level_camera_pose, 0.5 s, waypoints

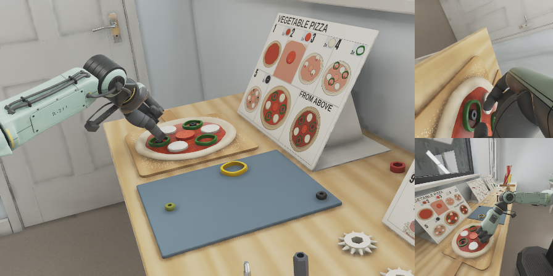R -166 401 1007, 54 82 19, -33 0 94, 13, tips 23 32 129, 24 77 131, 8 52 86, -13 48 76. Base. Camera 1299, -5 39 92, 99 12 0
R458600502554582519467500594013t500500500i500500500m500500500r500500500 B500500500

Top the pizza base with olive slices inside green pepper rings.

R485591476557582510482500598020t499496500i499505500m500500503r500500503
